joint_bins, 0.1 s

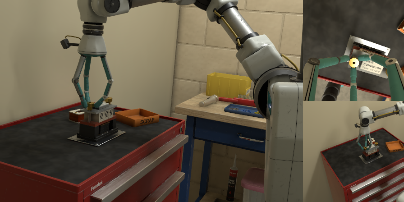R joints 146 31 -131 102 131 -76 163, 576 -170 118, 0 0 -100, -39 -92 -1, 25, tips 0 -18 199, 17 10 199, -17 9 199. Torso joints 294. Base. Camera 154 866 392, 22 -95 -22, -97 -24 7

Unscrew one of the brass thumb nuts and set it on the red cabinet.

127 130 130 129 126 126 119 29 128 127 128 128 128 128 128 128 128 128 128 128 128
